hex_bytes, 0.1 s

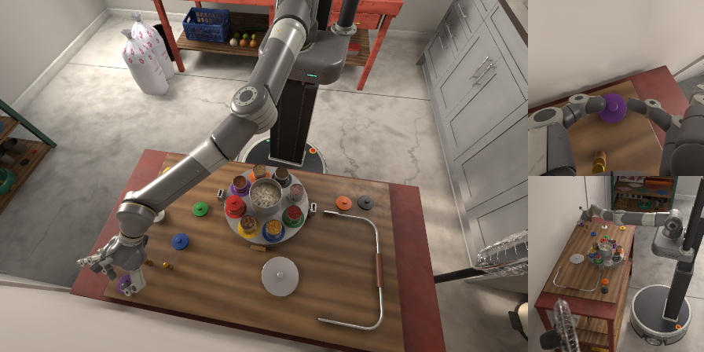R -450 773 81, -42 72 -55, -83 -7 55, 30, tips 0 -28 158, 30 123 159, 0 26 160, -30 125 157. Base. Camera 834, -1 87 50, 100 2 0

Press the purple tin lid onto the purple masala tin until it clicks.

7C37FB842807813807DB980080D7F38007ED8138007DA7E68007F480C800800800
